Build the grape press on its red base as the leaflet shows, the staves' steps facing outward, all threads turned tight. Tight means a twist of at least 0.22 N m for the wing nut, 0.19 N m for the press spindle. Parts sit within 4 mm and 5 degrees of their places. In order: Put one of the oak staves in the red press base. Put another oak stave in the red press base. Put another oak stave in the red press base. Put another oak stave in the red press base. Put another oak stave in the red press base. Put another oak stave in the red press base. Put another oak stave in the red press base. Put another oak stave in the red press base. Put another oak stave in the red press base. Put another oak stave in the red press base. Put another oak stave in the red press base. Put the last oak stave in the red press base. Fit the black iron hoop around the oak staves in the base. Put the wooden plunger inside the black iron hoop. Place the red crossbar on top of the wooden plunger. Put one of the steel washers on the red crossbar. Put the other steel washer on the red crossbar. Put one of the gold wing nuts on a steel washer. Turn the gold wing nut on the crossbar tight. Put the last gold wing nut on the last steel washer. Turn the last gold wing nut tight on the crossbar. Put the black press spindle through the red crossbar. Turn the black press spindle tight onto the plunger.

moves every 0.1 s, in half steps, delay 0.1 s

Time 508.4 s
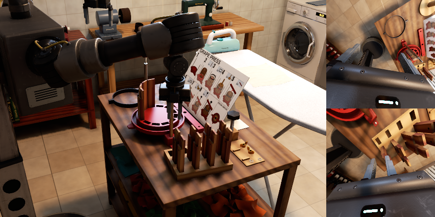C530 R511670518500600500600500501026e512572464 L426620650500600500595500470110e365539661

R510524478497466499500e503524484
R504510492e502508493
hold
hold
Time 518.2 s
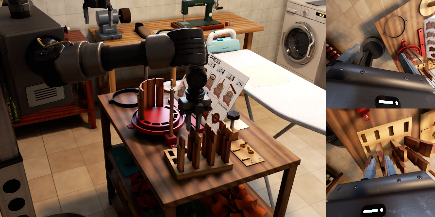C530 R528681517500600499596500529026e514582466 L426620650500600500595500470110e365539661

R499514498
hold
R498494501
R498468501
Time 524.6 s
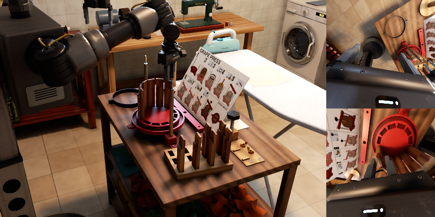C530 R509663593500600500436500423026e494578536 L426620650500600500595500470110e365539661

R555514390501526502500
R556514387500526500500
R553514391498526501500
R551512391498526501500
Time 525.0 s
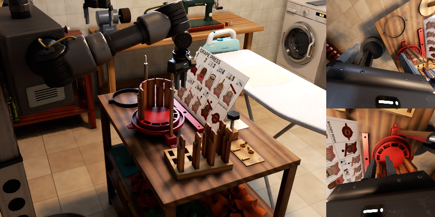C530 R520665571500600501424501436026e506576516 L427620650500600500595500470110e365539661

R549512390500526500500
R550510387500526500500e525502400
R551510389500526500500
R551510389498526501500
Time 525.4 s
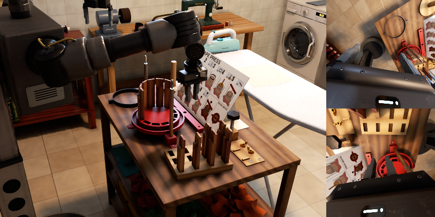C530 R531668548500600500413500451026e513578495 L426620650500600500595500470110e365539661

R549510390498526501500
R548512394498524501500
R538522414500520500500
R523530442500514500500
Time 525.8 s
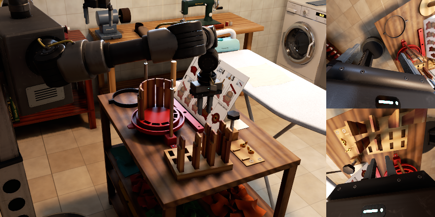C530 R541670527500600500406500467026e515580477 L426620650500600500595500470110e365539661

R510524474
hold
R501500502499500498500
hold
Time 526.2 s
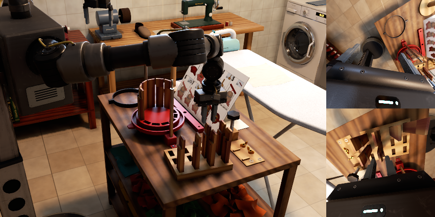C530 R543674521500600500404500471026e515583472 L427620650500600500595500470110e365539661

hold
R500524500e502508506
R502548499e504520513
R500562500
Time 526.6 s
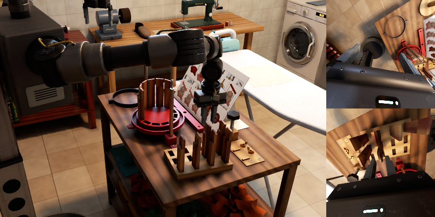C530 R543677521500600500404500471026e515583472 L426620650500600500595500470110e365539661

R501556502500500500474
R500536500
hold
hold
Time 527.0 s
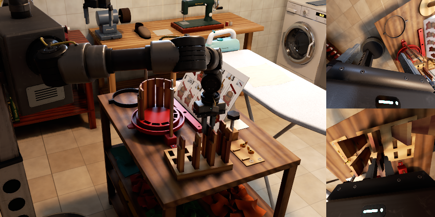C530 R543686522500600500404500471012e516589474 L427620650500600500595500470110e365539661

hold
hold
R500494500
R500470500
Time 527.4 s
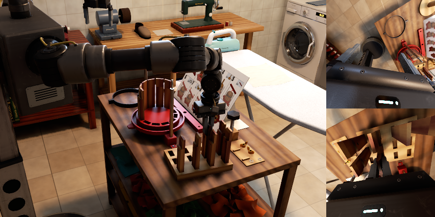C530 R543686521500600500404500471010e516589474 L426620650500600500595500470110e365539661

R498442501
R496420506500494500500
R494414513500482500500
R487422531500458500500
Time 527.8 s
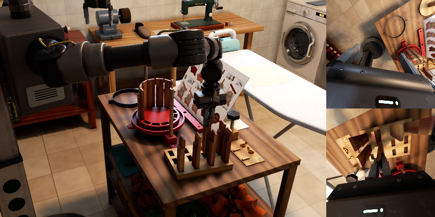C530 R543674522500600500405500469010e515584472 L426620650500600500595500470110e365539661

R479434553498432501500e489448539
R471458568498412501500e489454558
R469478575500402500500e489464564
R467492575500400500500
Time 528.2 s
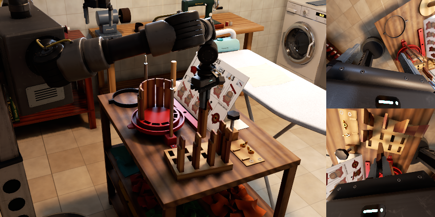C530 R538663533500600500432500427010e513574479 L426620650500600500595500470110e366539661

R467496574500400500500
R467498574500398500500
R469500573500400500500
R467500575500398500500
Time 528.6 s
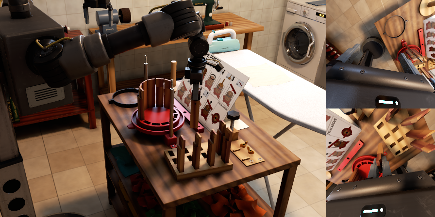C530 R532662548500600500496500400010e511570492 L426620650500600500595500470110e365539661

R466500576500398500500e482498569
R467498575500398500500
R467498574500400500500
R467498574500398500500e475500567
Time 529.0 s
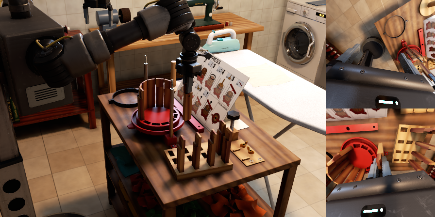C530 R525662563500600500562500422010e507569507 L426620650500600500595500470110e365539661

R467500574500398500500
R467500575500398500500
R467500575500398500500e465506568
R467500574500400500500e464512566
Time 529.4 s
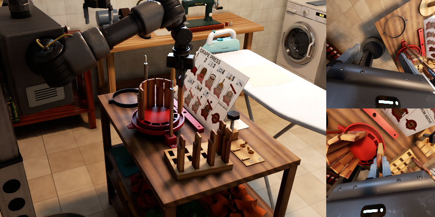C530 R518662578500600500598499482010e501568521 L426620650500600500595500470110e366539661

R469504569500406500500e465516562
R480516548500434500500e475520546
R491528524502466499500
R496526508502486499500
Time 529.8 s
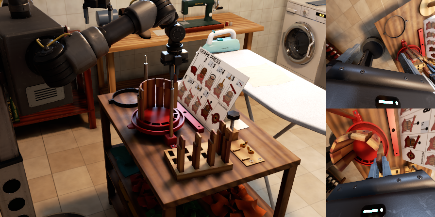C530 R513664590500600500593500536010e494571533 L426620650500600500595500470110e365539661

hold
hold
hold
hold
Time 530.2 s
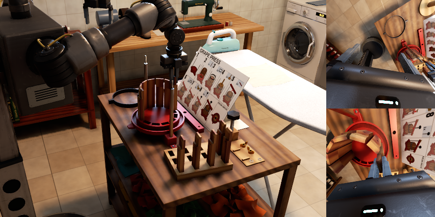C530 R513667591501600501592499540010e494574534 L427620650500600500595500470110e365539661

R501506497
R500512494
R500516494
R501514497
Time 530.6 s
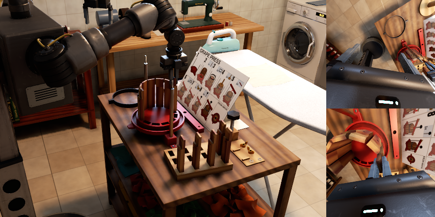C530 R513669590501600501592499540010e495574534 L426620650500600500595500470110e365539661

R500514500
R498512501
hold
R499502498
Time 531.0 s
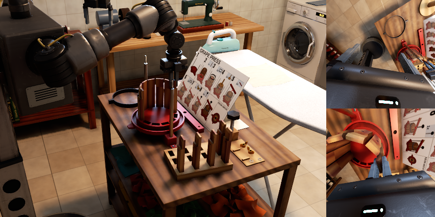C530 R513671590501600501592499540010e495576534 L426620650500600500595500470110e365539661

R499500498499500503500
hold
hold
hold
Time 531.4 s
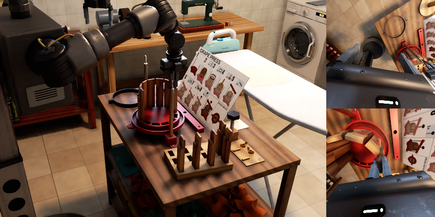C530 R513672590500600500592499540010e495576534 L426620650500600500595500470110e365539661

hold
R499508498
R499518498
R498524501
R498522501
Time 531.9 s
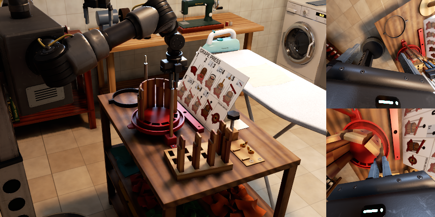C530 R513673590500600500592499540010e495578534 L426620650500600500595500470110e365539661

R497514499
R499504498500500500516
hold
R499502498
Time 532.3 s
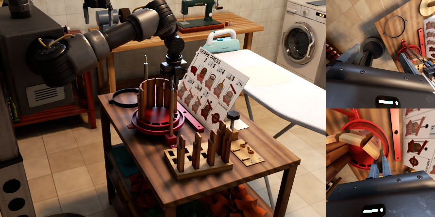C530 R513676590501600500592499540010e496579535 L426620650500600500595500470110e365539661

hold
R500494500
R500468500
R503438495
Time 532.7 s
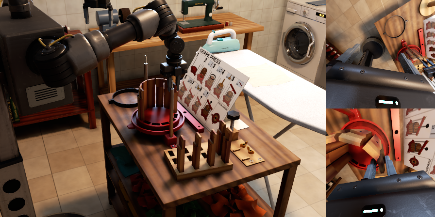C530 R513676590500600500592500540026e496580535 L426620650500600500595500470110e365539661

R517430476
R534442449500502500500
R555474422500504500500
R568500403501506502500e551504417
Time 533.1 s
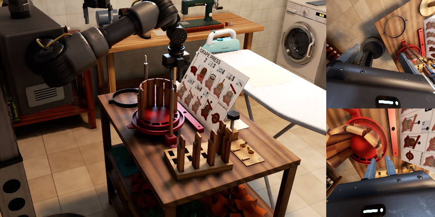C530 R516664585501600500592499539026e497571529 L426620650500600500595500470110e365539661

R575514394499506503500e553520410
R575516392498506501500e545520412
R573514395498506501500e538522416
R571512395500506500500e533520418
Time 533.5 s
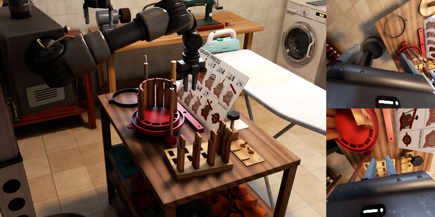C530 R531665565500600500593500536026e507573512 L427620650500600500595500470110e365539661

R571512395500506500500
R573514395e521518428
R575512394500506500500e519524435
R570516398498506501500e514524445
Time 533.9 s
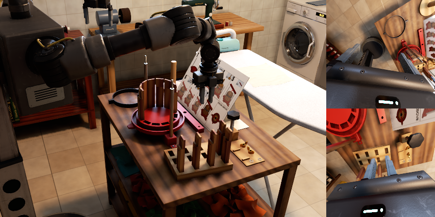C530 R545668544500600500595500532026e512576495 L426620650500600500595500470110e365539661

R554526420
R537532446499502498500
R517524476499502498500
hold
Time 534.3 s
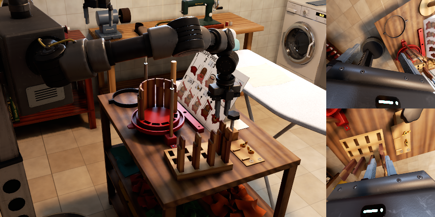C530 R557673527500600500596500529026e515581487 L427620650500600500595500470110e365539661

R500500500
hold
hold
R500524500
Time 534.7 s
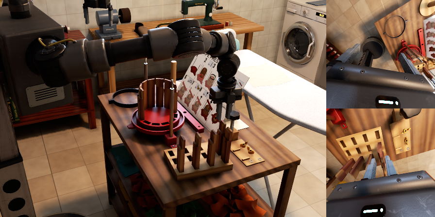C530 R558674526500600500596500529026e515582486 L426620650500600500595500470110e365539661

R500548500e507544502
R500564500e508560499
R500556500500500500474
R499536498
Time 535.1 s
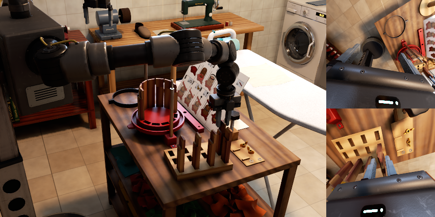C530 R558683526500600500596500529026e516589487 L426620650500600500595500470110e365539661

hold
hold
R500494500
R500468500
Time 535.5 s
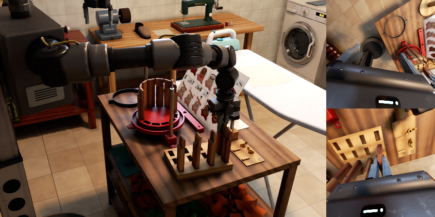C530 R557686526500600499596500529010e516592487 L426620650500600500595500470110e365539661

R501438502
R496414506500510500500
R487408512500524500500
R476420529500554500500
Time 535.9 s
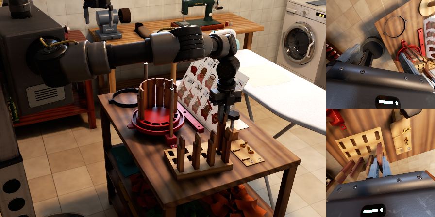C530 R557674527500600500597500524010e516586486 L427620650500600500595500470110e365539661

R466438544500580500500e491462518
R459464555501598502500e490466526
R456482558500606500500e490474528
R451496558500610500500e493490532
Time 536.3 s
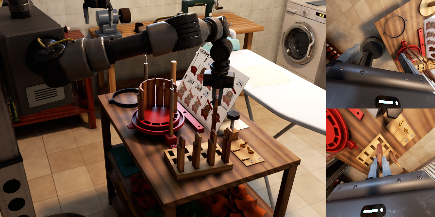C530 R550663536500600500595500469010e514578488 L426620650500600500595500470110e365539661

R454496559500608500500e493494532
R455500556503606501500e493494532
R454500559502608499500e493496536
R453500557500608500500e490494541
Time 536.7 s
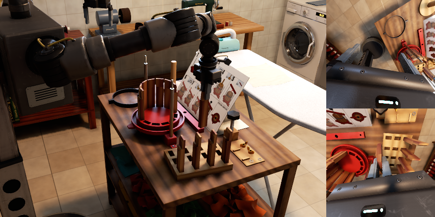C530 R541662547500600500548500412010e512576495 L426620650500600500595500470110e365539661

R454500559500610500500e489496544
R455500556500608500500e488496542
R454500559500610500500e487498544
R454498559500610500500e484496547
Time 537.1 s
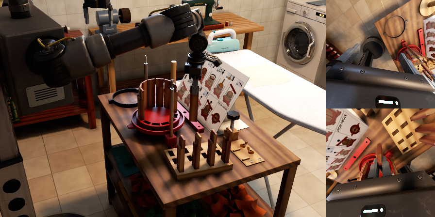C530 R532662559500600500474500403010e510575503 L426620650500600500595500470110e365539661

R454498559502610499500e482494548
R453498557502610499500e482498548
R453498557500608500500e480500548
R453500557501608502500e477502553
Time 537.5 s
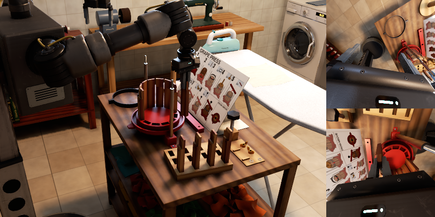C530 R522662571500600500414500448010e507575513 L426620650500600500595500470110e365539661

R458504553500602500500e478506549
R469518539500576500500e486518536
R481530521500542500500e496524520
R494524506502518499500
